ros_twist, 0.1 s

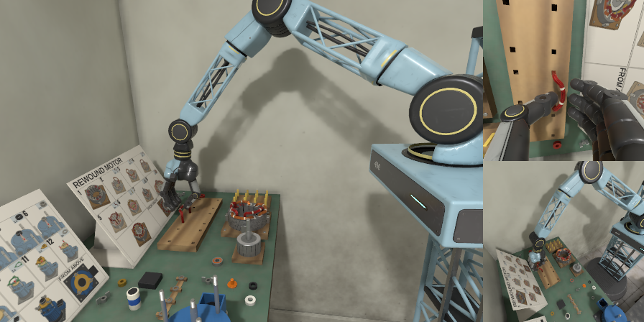R 769 -285 841, 14 -1 -99, 99 -8 14, 19, tips 0 -22 176, 30 20 178, 0 20 178, -30 20 178. Base. Camera 438 640 1292, 10 -95 -30, -99 -10 -4

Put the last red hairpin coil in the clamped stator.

twist: {linear: {x: 0.003, y: 0.006, z: -0.027}, angular: {x: 0.00, y: 0.00, z: 0.00}}
gripper: {position: 0.010}
thumb: {thumb_x: 0.000, thumb_y: 0.000, thumb_z: 0.000}
index: {index_x: 0.000, index_y: 0.000, index_z: 0.000}
middle: {middle_x: 0.000, middle_y: 0.000, middle_z: 0.000}
ring: {ring_x: 0.000, ring_y: 0.000, ring_z: 0.000}
cmd_vel: {linear: {x: 0.000, y: 0.000}, angular: {z: 0.00}}
